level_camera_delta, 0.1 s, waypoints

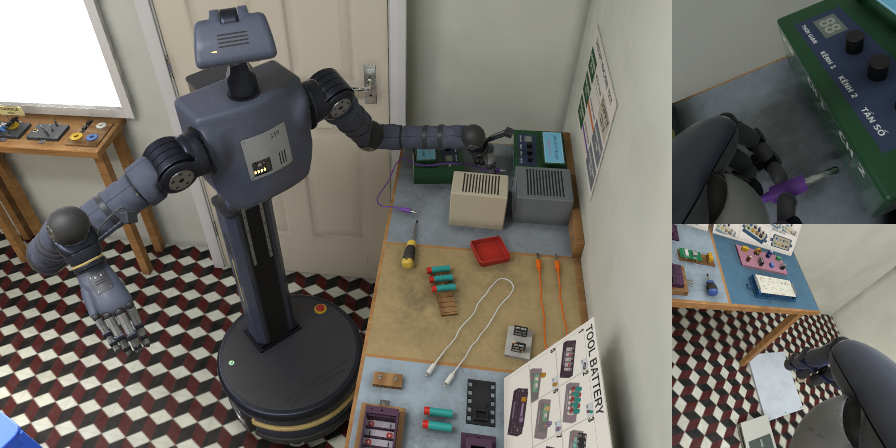R -464 927 737, 0 100 0, 59 0 -81, 96, tips 15 -12 123, 21 106 124, 4 106 125, -13 107 122, -28 104 102. L 418 1281 1571, 31 93 -18, -17 -13 -98, 2, tips 18 -34 106, 18 -57 108, 7 -45 62, -10 -43 56, -22 -42 51. Base. Camera 1311, -5 68 73, 100 7 0

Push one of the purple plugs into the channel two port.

R499500500 L500500500500500500498t501492496i501508496m500501501r500500500l501500500 B500500500
